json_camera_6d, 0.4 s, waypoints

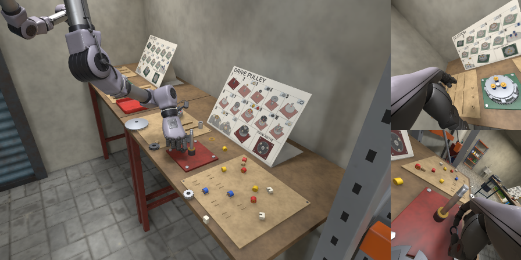R -64 81 1002, -1 87 50, 36 47 -81, 8, tips 15 29 108, 22 59 110, 5 45 65, -12 41 57, -27 39 52. L -674 -538 1589, 0 87 50, -46 44 -77, 96, tips 15 12 123, 26 -105 124, 5 -106 125, -16 -106 122, -40 -102 103. Base. Camera 594, 0 -87 -50
{"right": {"position": [-0.064, 0.081, 1.002], "rotation": [0.934, -0.174, 0.313, 0.358, 0.469, -0.807], "gripper": 0.008, "thumb": [0.015, 0.029, 0.108], "index": [0.022, 0.059, 0.110], "middle": [0.005, 0.045, 0.065], "ring": [-0.012, 0.041, 0.057], "little": [-0.027, 0.039, 0.052]}, "left": {"position": [-0.674, -0.538, 1.589], "rotation": [0.886, 0.236, -0.400, -0.464, 0.442, -0.767], "gripper": 0.096, "thumb": [0.015, 0.012, 0.123], "index": [0.026, -0.105, 0.124], "middle": [0.005, -0.106, 0.125], "ring": [-0.016, -0.106, 0.122], "little": [-0.040, -0.102, 0.103]}, "base": [0.000, 0.000, 0.000]}

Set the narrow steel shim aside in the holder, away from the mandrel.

{"right": {"position": [-0.061, -0.020, 0.944], "rotation": [0.934, -0.174, 0.313, 0.358, 0.469, -0.807], "gripper": 0.000, "thumb": [0.016, 0.033, 0.107], "index": [0.022, 0.054, 0.108], "middle": [0.005, 0.045, 0.065], "ring": [-0.011, 0.041, 0.058], "little": [-0.027, 0.039, 0.053]}, "left": {"position": [-0.674, -0.538, 1.589], "rotation": [0.885, 0.236, -0.401, -0.465, 0.442, -0.767], "gripper": 0.096, "thumb": [0.015, 0.012, 0.123], "index": [0.026, -0.105, 0.124], "middle": [0.005, -0.106, 0.125], "ring": [-0.016, -0.106, 0.122], "little": [-0.040, -0.102, 0.103]}, "base": [0.000, 0.000, 0.000]}
